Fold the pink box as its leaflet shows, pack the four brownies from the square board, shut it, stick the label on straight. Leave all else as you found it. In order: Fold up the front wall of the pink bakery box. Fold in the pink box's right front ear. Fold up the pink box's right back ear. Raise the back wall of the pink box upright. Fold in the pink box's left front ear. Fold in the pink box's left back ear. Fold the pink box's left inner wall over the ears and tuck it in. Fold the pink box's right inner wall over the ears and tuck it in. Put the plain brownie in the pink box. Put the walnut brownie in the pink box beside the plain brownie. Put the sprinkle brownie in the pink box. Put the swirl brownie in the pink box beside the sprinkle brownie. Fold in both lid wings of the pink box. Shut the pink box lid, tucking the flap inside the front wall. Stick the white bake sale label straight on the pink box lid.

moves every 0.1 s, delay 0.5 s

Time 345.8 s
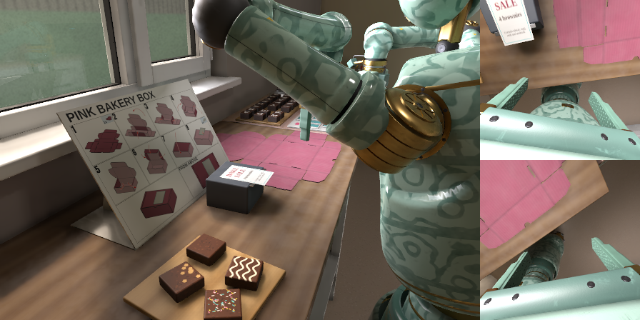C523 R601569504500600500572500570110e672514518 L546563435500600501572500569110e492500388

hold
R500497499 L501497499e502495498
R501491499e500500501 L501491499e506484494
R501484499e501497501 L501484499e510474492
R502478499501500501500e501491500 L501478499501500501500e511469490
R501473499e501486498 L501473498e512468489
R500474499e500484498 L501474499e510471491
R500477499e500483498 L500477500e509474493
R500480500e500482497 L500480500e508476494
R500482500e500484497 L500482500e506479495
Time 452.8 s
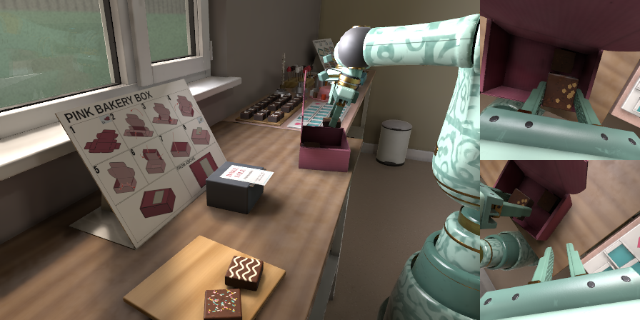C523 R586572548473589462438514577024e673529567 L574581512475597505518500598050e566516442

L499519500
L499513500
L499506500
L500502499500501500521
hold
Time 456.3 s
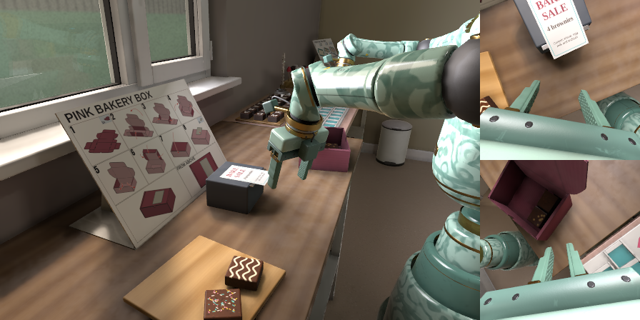C523 R586572547473588462438514577024e673529567 L522581403487596523588500548071e561514330

L472508442499514500500
L473509444499514500500
L475511448500513501500e484506514
L481513461499508501500
L487513476
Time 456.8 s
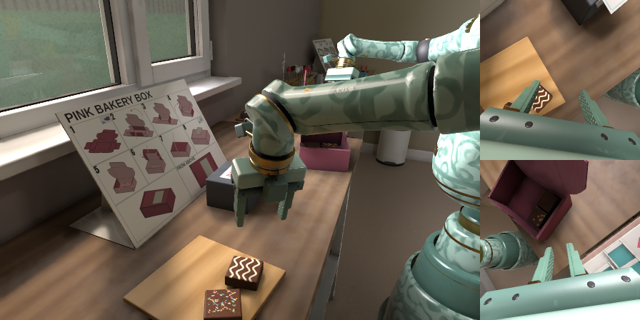C523 R586572547473589462438514577024e673529567 L506584371493596526597501524071e570512322

L495510489
hold
hold
hold
L500500500500500500500
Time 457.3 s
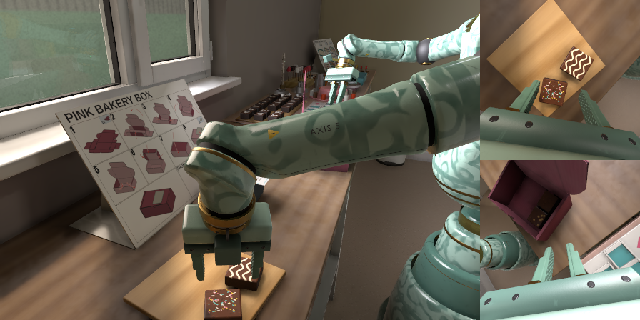C523 R586572547473589462438514577024e673529567 L493590344498596527600501505071e564515327

hold
L500504499
L500513497500499500500
L499519496500499500497
L499519498
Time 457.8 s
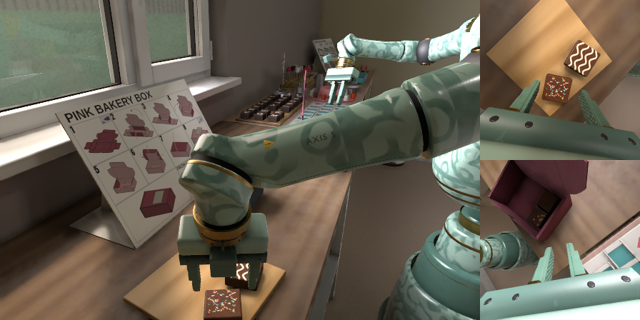C523 R586572547473589462438514577024e673529567 L492592343498597526600501505071e563517329

L500516499500500500497
L501512500
L501508499500500500497
hold
L500500500500500500497
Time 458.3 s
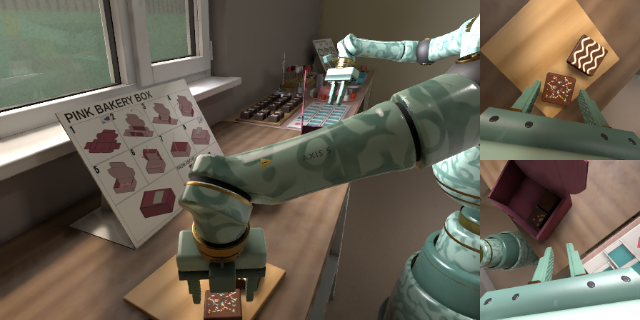C523 R586572547473589462438514577024e673529567 L492598342498597526600501505068e561519331

hold
L500499500500500501497
hold
hold
L500500500500500500497
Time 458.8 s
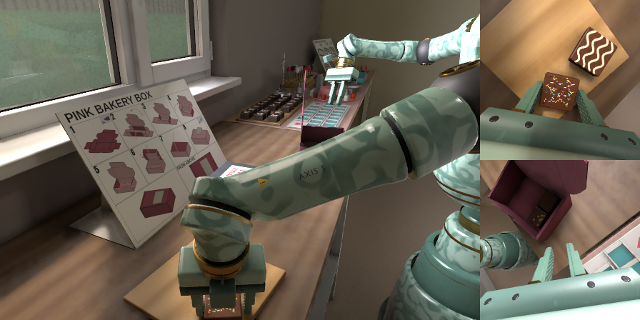C523 R586572547473589462438514577024e673529567 L492603341498596526600500505058e560522333

hold
hold
hold
L501500500500500500497
L501500500500500500496
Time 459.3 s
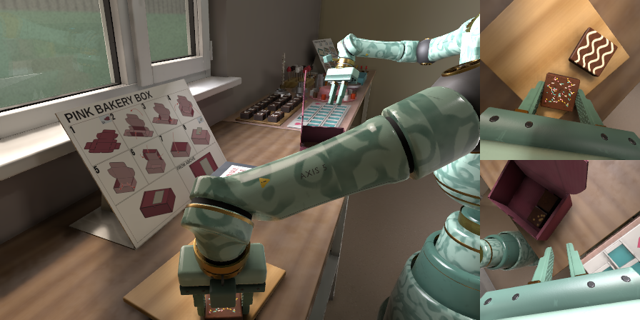C523 R586572547473589462438514577024e673529567 L492602341498596526600501505055e560522333

hold
L500493500
L500482500
L503468505
L507455513
L515456527500497500500
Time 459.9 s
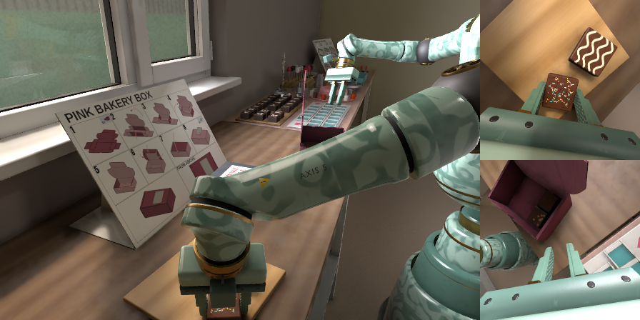C523 R586572547473589462438514577024e673529567 L492602341498596526600501505050e560522333

L525470542500492499500
L532483552500488499500
L535490556501487499500
L536494556501487499500
L537496556501486499500
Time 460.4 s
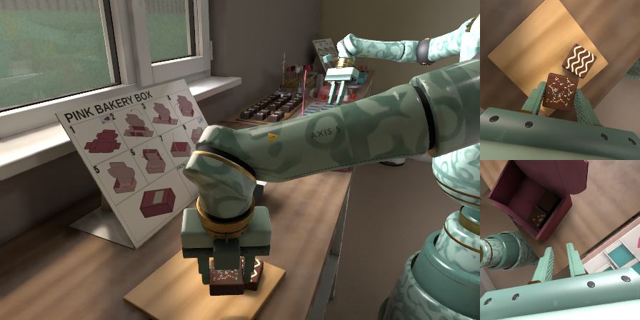C523 R586572547473589462438514577024e673529567 L494587346497597526600502506049e564516327

L537496556501486500500
L537497557501486500500
L536498557501486499500
L535498556500486499500e475506520
L534499557500485499500e468505528
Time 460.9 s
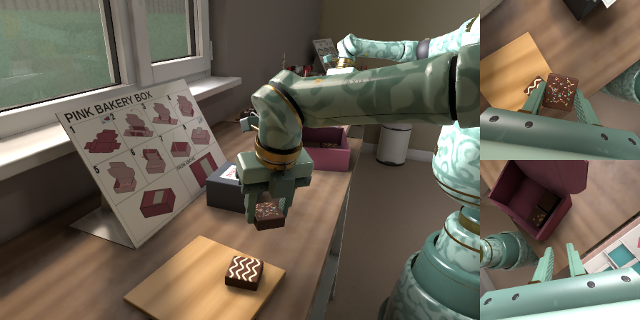C523 R586572547473589462438514577024e673529567 L511580374492597524596501528049e573510320

L533499557501484499500e465509536
L532500557501484499500e463513546
L531501558500484500500e461511557
L529501559500483500500e463508567
L526501560501483499500e469504573
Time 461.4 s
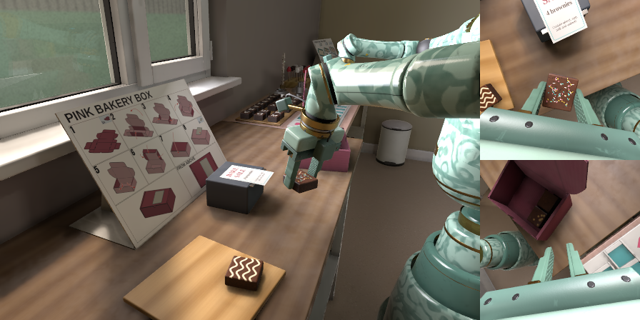C523 R586572547473589462438514577024e673529567 L531579404485597521585502553049e567513325

L524501561501483499500e477503578
L521501562500483500500
L518501563500483500500
L513501564501484500500
L509501564501484500500
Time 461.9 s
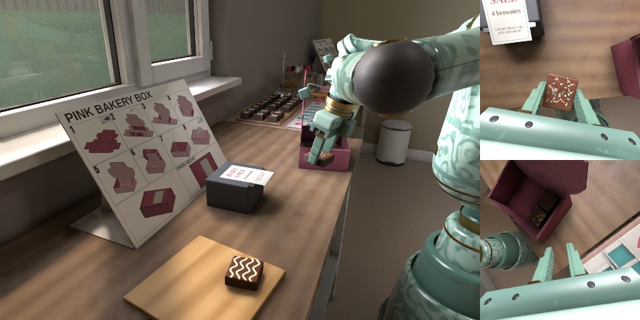C523 R586572547473589462438514577024e673529567 L546579433479596517567501574049e546518353

L505501563501483500500
L503501554501485500500
L501500539501490500500
L500499523502494500500
L499499509
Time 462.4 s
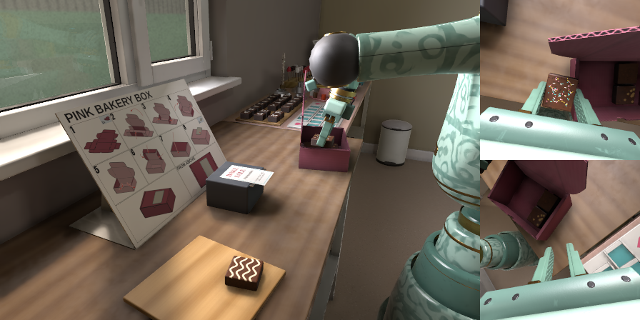C523 R586572548473589462438514577024e673529567 L557581471475596509538501592049e541517396

hold
hold
hold
L499510501
L498522501
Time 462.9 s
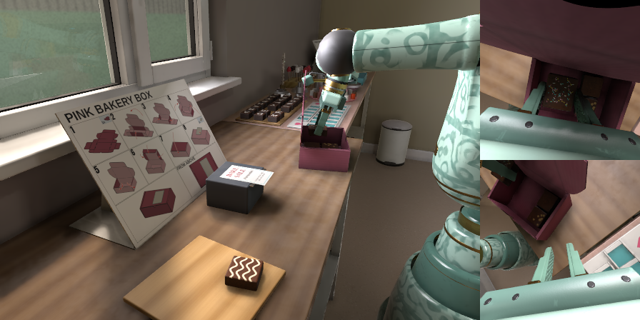C523 R586572548473589462438514577024e673529567 L558581492474596504519501598049e550517422

L498533501500499500500
L498539500
L498535500
L499526500
L499519500
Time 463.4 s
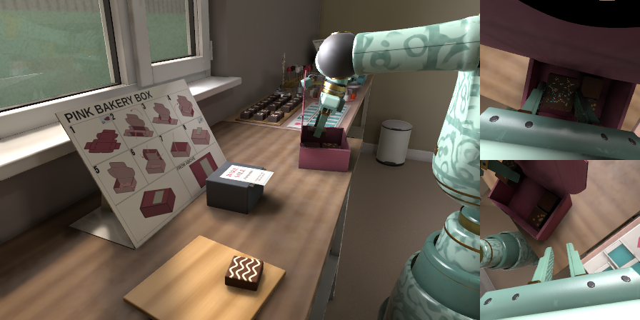C523 R586572547473589462438514577024e673529567 L557584493474596505519500598049e550518422

L499514500
L499507499
L500502499500500500521
hold
hold
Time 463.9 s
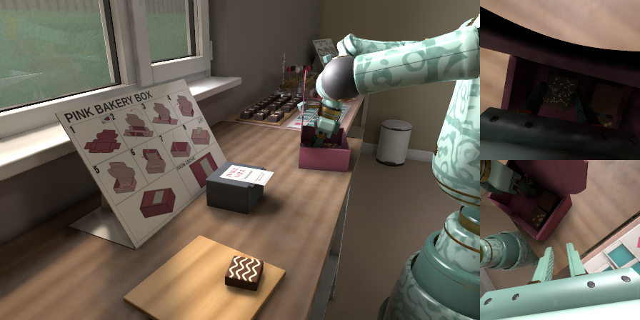C523 R586572547473589462438514577024e673529567 L556602493474596505518500598049e553530423

hold
L501497500
L500487500
L500475500
L500462499
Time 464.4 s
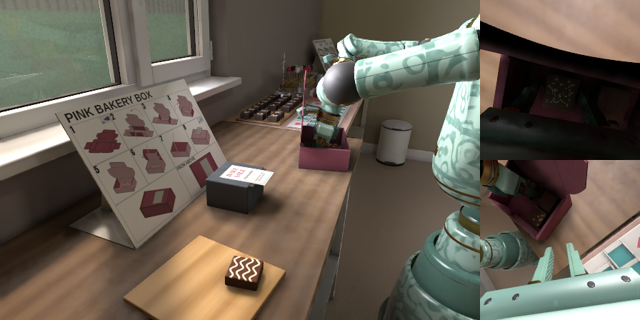C523 R586572548473589462438514577024e673529567 L556605493474596505518500598070e554532423

L501454495
L499461477
L497474455
L495486441500501499500
L494493435e482494440
L491497433499501500500e487497436
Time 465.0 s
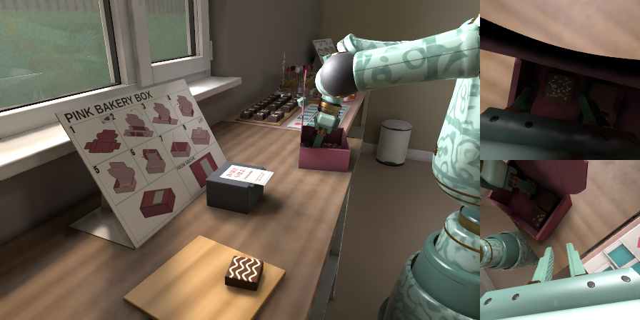C523 R586572547473589462438514577024e673529567 L556595493474596505518500598070e552526423

L488498434e493498434
L484499434
L480501435
L477503436499501499500
L474503438
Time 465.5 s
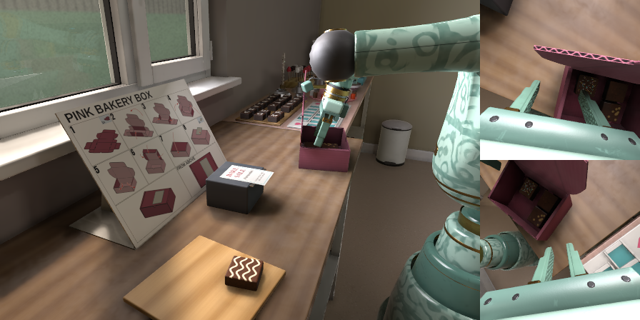C523 R586572547473588462438514577024e673529567 L554581470474596506519499598070e541516401

L471504439499501500500
L468505441
L466505443
L465506443500501501500
L465506444
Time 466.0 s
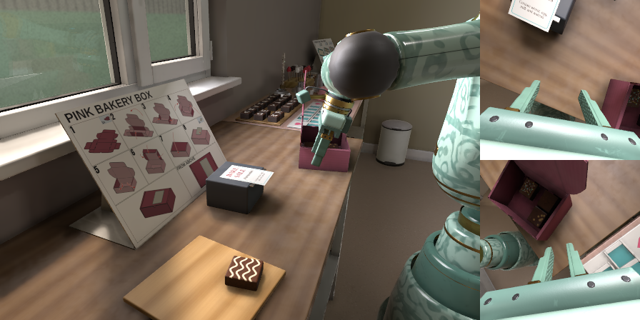C523 R586572547473588462438514577024e673529567 L544581435474596506521499598070e543516362

L464505444499501500500
L464505444499501500500
L465505445
L468505446500501501500
L471507449
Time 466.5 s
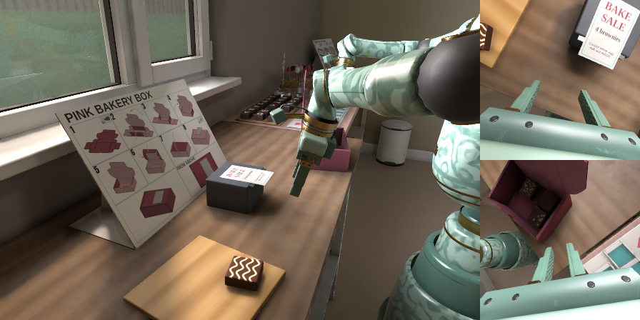C523 R586572547473588462438514577024e673529567 L528583406474596506522500598070e559514332

L479510461
L487513474
L495509488
L499503497
hold
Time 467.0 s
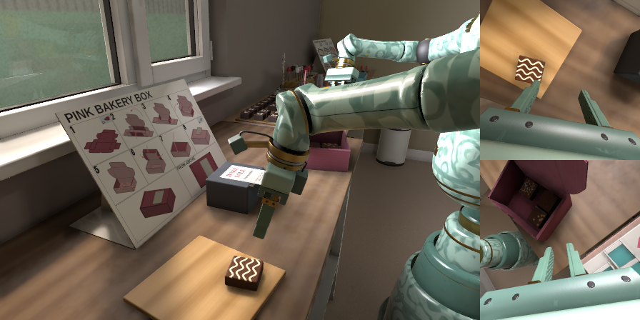C523 R586572547473589462438514577024e673529567 L507587373475597506524500597070e570512322

hold
hold
hold
L501499501
hold
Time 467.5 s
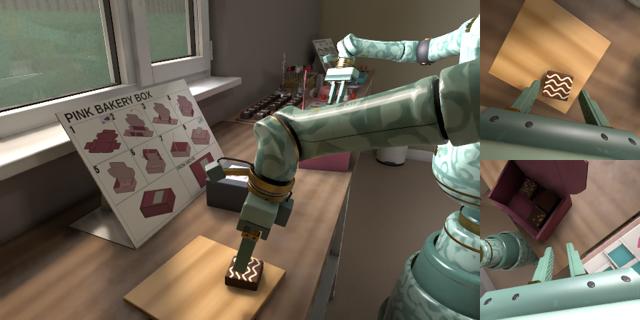C523 R586572547473589462438514577024e673529567 L500592360474596506524500597070e571512321

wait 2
L500508498500501500500
L500517497500502500497
L501519498500502500500
L501518499500501500497
L500514500
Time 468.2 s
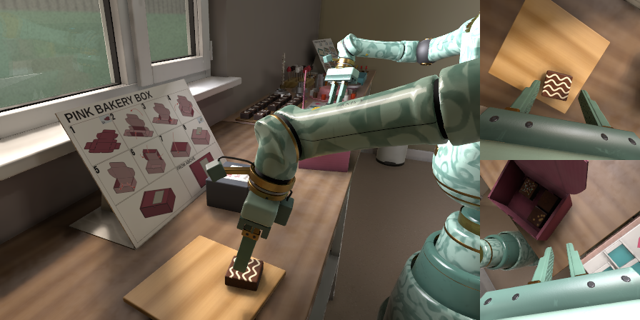C523 R586572547473589462438514577024e673529567 L500592361474596506524500597070e571512321

L500510500500500500497
L500505500
L501502500500500500497
hold
L501499500500500500497
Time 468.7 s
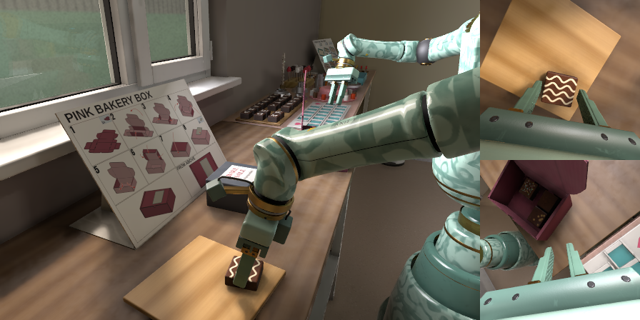C523 R586572547473589462438514577024e673529567 L500600360475596507527500596064e569514322

hold
L500499500
L500499500500500500497
hold
hold
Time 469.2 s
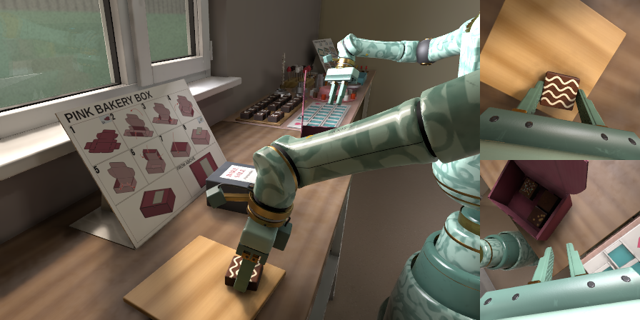C523 R586572547473589462438514577024e673529567 L500602360475596507526500596058e569515323

hold
L500500500500500501497
L500500500500500501496
L501500500500500500500
L501498500
L500489500
L501476501
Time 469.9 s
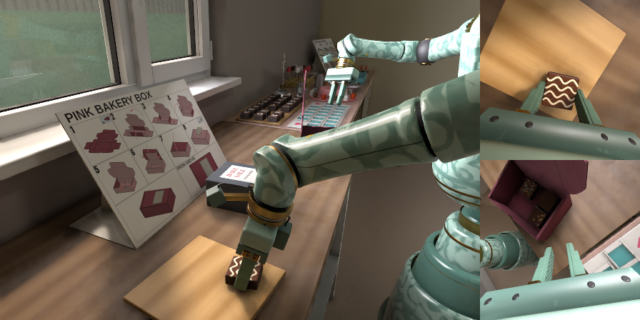C523 R586572547473589462438514577024e673529567 L500602360475597507526500596053e569515323

L505462508
L511455517
L523466530
L535482542500499499500
L539492549
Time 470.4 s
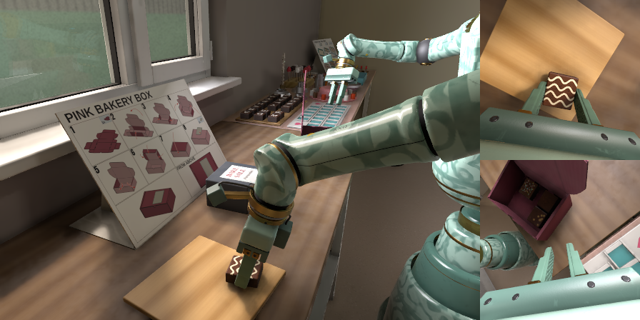C523 R586572547473589462438514577024e673529567 L500600360474596507527500596049e569515323

L540497552500499500500
L538499553500499500500e479503516
L536499554500499499500
L532498555
L532500556500499499500
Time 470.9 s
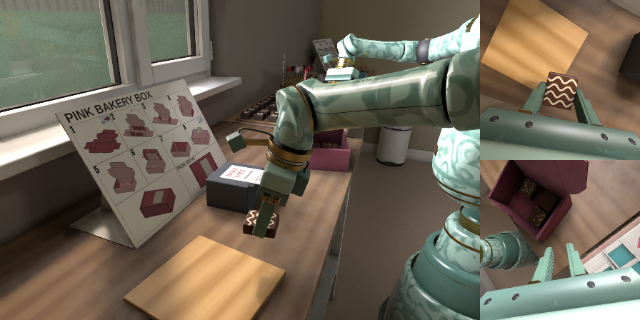C523 R586572547473589462438514577024e673529567 L508584370474596507526500597049e573511320

L530499557
L528499557501499500500
L527499558501499500500e468504560
L526499559500499500500
L525498559500499500500
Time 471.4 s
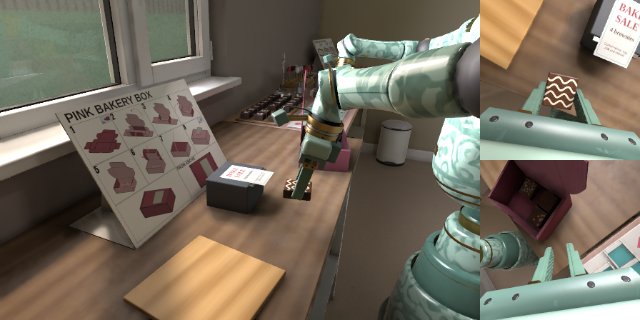C523 R586572547473589462438514577024e673529567 L529582401474596506524501597049e561514330

L525498558501499499500
L525498558501499499500
L525498559500499500500
L525498559501499500500
L526498558501499500500
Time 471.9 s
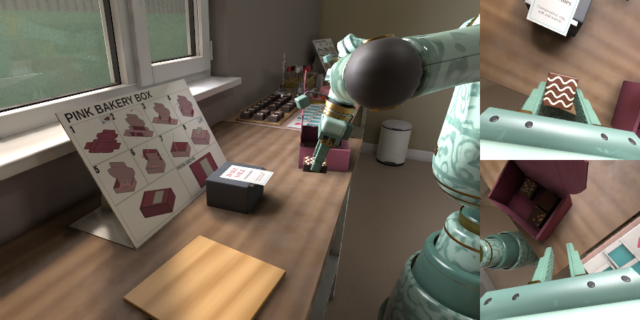C523 R586572547473589462438514577024e673529567 L545582433474596505522501598049e543517361

L526499556501499500500
L524499552e521504552
L519498541e519505539
L514499527
L507499513
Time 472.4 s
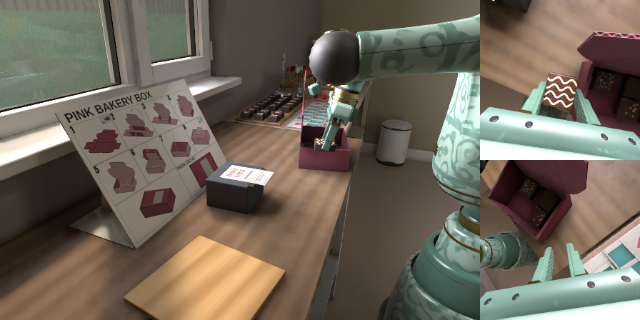C523 R586572548473589462438514577024e673529567 L558581465474596504520501598049e541516399

L502499504501500500500
hold
hold
hold
hold
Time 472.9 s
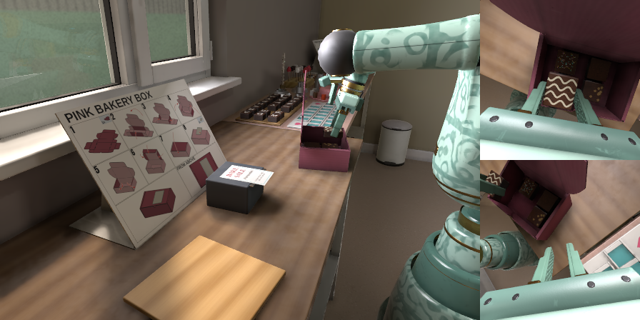C523 R586572548473589462438514577024e673529567 L570581490474596504519501598049e551517424

hold
L499500498
hold
L500499499
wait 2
L504509500
L506521500
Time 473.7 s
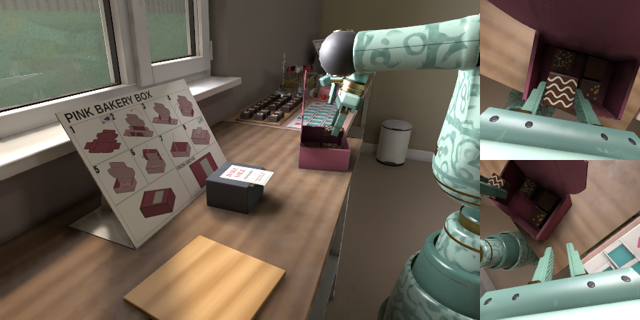C523 R586572548473589462438514577024e673529567 L570581491474596505519500598049e551517425

L504533500
L502539500
L500535500
L499527500
L499519500
L499513500
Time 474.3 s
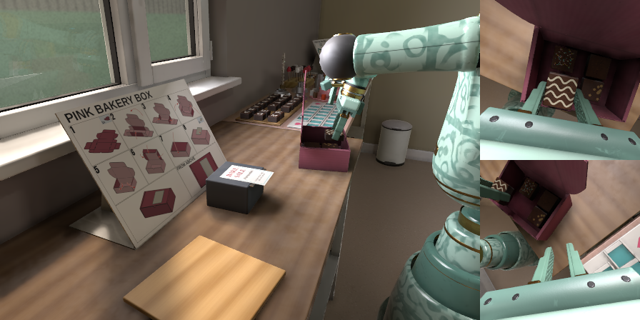C523 R586572547473589462438514577024e673529567 L571586491474596505518500598049e552520425

L499507499
L500502499500500500521
hold
hold
hold
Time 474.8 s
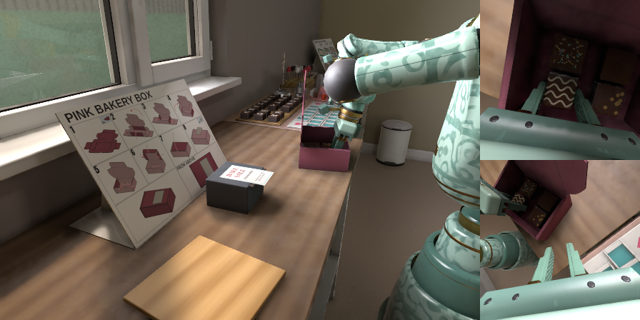C523 R586572547473589462438514577024e673529567 L571603491474596505518500598049e555531425

L500497500
L500487500
L500474500
L500460499
L500452496501501500500
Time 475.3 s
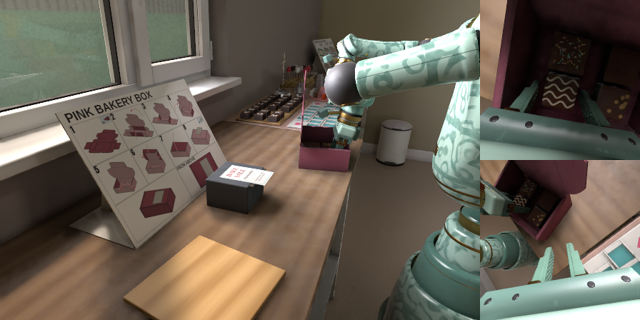C523 R586572548473589462438514577024e673529567 L571605491474596505519500598070e556533425

L499459482503511501500
L497471467506522502500e476492455
L495480457508529502500
L495485452508532503500
L496486451509533504500
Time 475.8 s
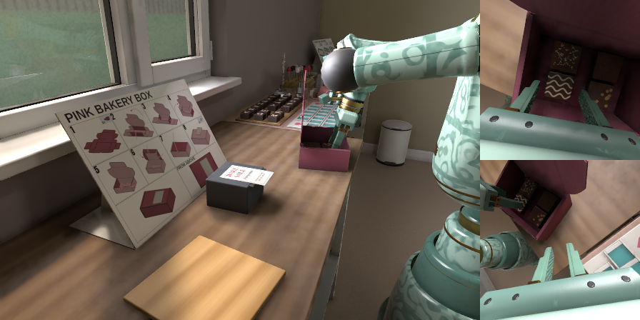C523 R586572548473589462438514577024e673529567 L571591490474596505519500598070e553526425

L497487452509532503500
L497489459507527502500
L498491469505520502500
L499495483503511502500
hold
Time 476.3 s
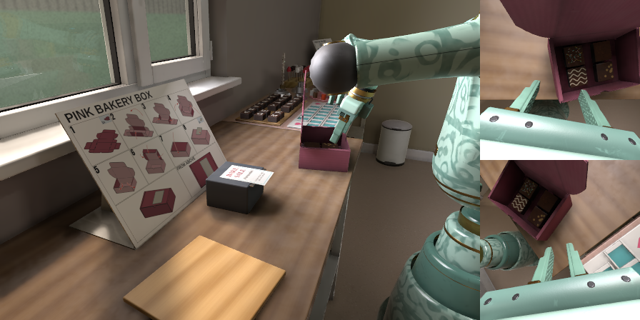C523 R586572547473588462438514577024e673529567 L569578473477594526556491582070e542521399

hold
hold
hold
B498496503
B494490509
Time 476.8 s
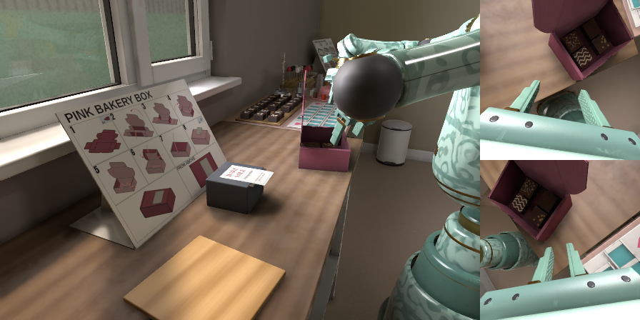C523 R586572547473589462438514577024e673529567 L567573454488588545586486550070e543523365

B490482515
B487475520
B484470524
B481466528
B480462531
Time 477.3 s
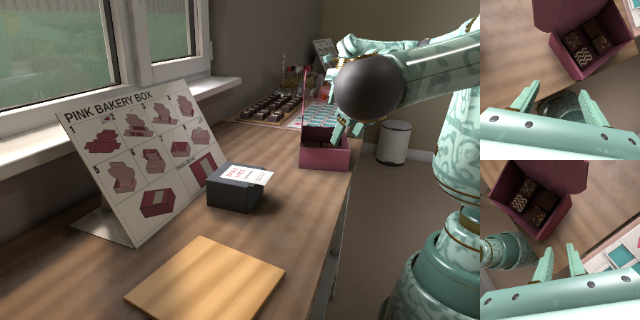C523 R586572547474589462437514577024e673529567 L568573454488588545585486550070e544523364

B479459533
B479459534
B479460533
B480462531
B482466528
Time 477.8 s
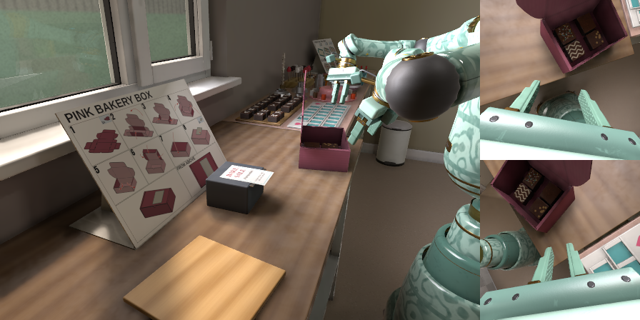C523 R591572551477589460431514571024e675529577 L581573456484588544580486558070e563523364

B484471524
B487477519
B491484513
B495491507
hold
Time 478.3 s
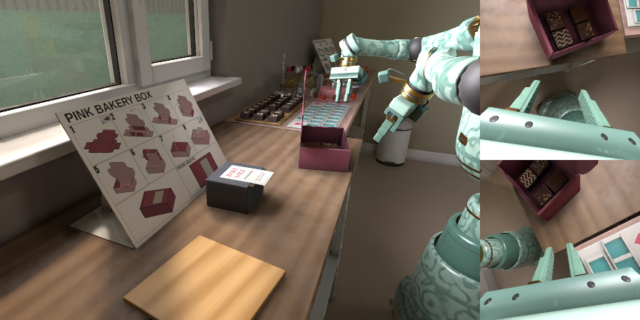C523 R595572555482589457423514562024e676529592 L596573461479588542573487566070e591523368

hold
hold
hold
hold
R492500493500504500500 L488500499500502500500
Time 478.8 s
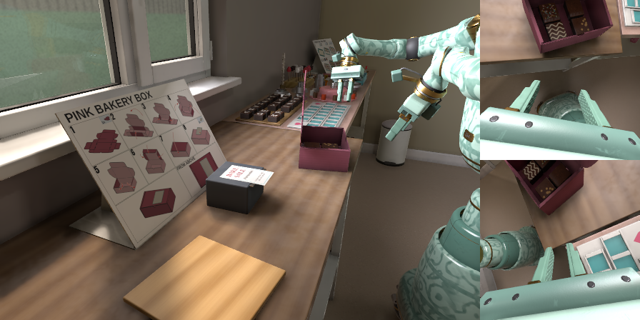C523 R598572559484588456419514557024e677529600 L605573464476588540569487571070e606523371

R481500484500508500500 L473500497500505500500
R468499476500514500500 L457499496500509500500
R460498473500517501504 L444499495500511500500
R461494482501504503500 L436499494501512500500
R467491496501487506505 L435498493501514500490
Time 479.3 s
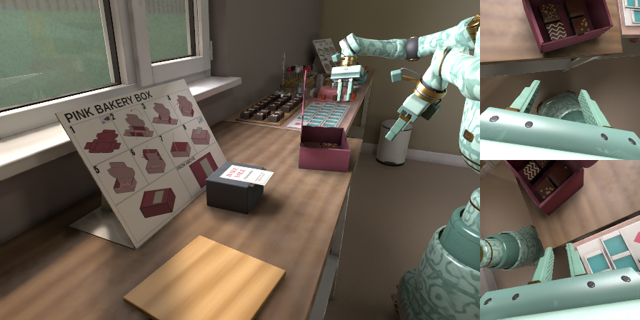C523 R598572558484589456420514558024e677529600 L604573464476588540569487571070e606523371

R473489508500476507500 L442496492501518502500
R476488515501471507503 L452495491501523505476
R473488515506472505500 L461494489501528507500
R469492510511475503500 L467493488503531508491
R470495503514481501500 L468494492507531508500
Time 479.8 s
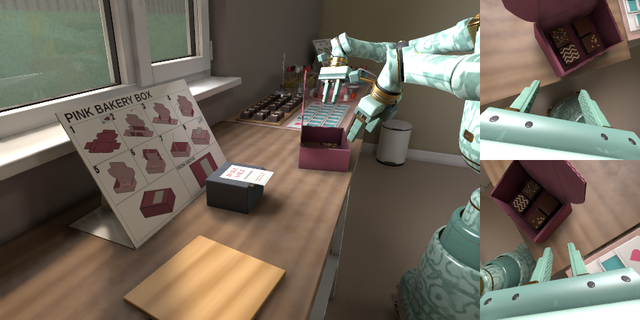C523 R579571548476588459428512568033e662532594 L576573461485589544581486557070e607521368

R475498499515488499500 L466496497511527507500
R486499500510494499500 L468497502514520505500
L474499505514513503500
R501499501501500501500 L486499505509507502500
L496499502
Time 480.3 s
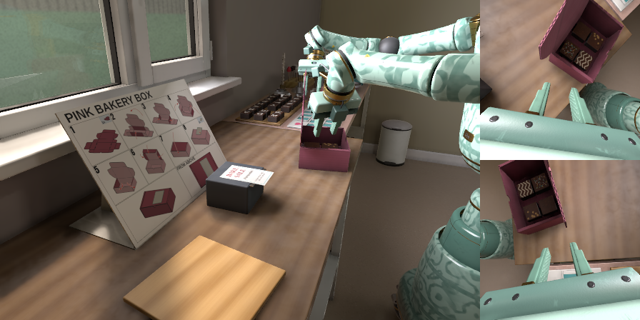C523 R564566554490591460403501526036e643528581 L553570456501586551599493511036e603522375

hold
R500500500
hold
hold
hold
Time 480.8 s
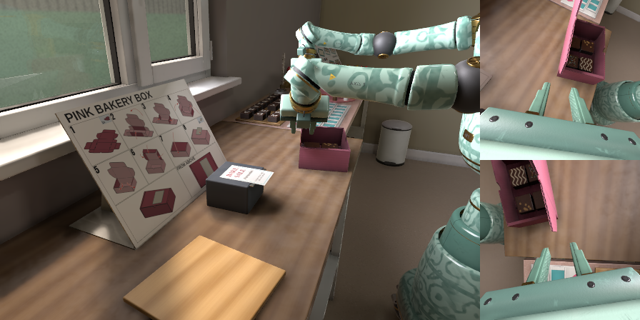C523 R559565554494595470402499518036e634523572 L540569457513574566598500482036e599527390

hold
R501499499
R501498499 L501499500
hold
R501499500
L501500500
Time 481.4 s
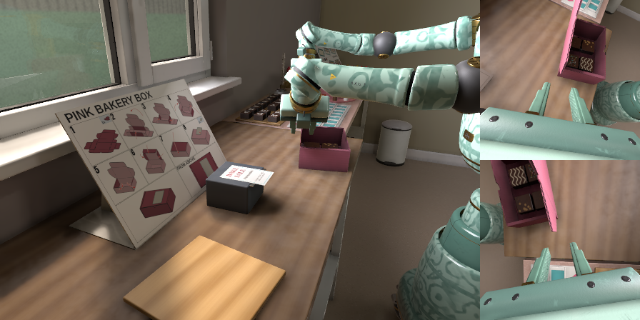C523 R558565554493595470402499518036e634523572 L540569457512574566598500482036e599527390

hold
R500500496500500500496 L502500504500500500497
R499500489 L503500512
R498501481500501500496 L504501519500500500495
R498501476 L505501524
R498501476500500500496 L505501524500501500496
